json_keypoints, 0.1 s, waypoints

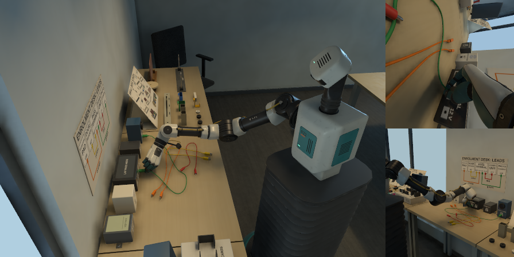R 618 -481 33, 60 -22 -77, 34 94 0, 0, tips 16 37 124, 16 53 126, 7 45 63, -11 43 56, -22 42 51. Base. Camera 841 603 1048, -34 -75 -58, -91 42 -1
{"arm": {"points": [545.7, -454.8, 124.9, 614.8, -490.4, 32.9, 621.6, -471.6, 32.9], "thumb": [16.3, 37.1, 124.3], "index": [16.3, 53.4, 125.6], "middle": [6.6, 44.7, 63.3], "ring": [-10.5, 43.0, 56.3], "little": [-22.1, 41.6, 50.9]}, "base": [0.0, 0.0, 0.000]}

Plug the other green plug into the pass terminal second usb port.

{"arm": {"points": [546.8, -455.2, 124.9, 616.2, -491.0, 33.3, 623.0, -472.2, 33.3], "thumb": [15.3, 35.2, 123.2], "index": [16.3, 57.4, 124.5], "middle": [6.6, 44.8, 67.0], "ring": [-10.6, 42.2, 59.0], "little": [-21.0, 39.7, 55.7]}, "base": [0.1, 0.0, 0.000]}
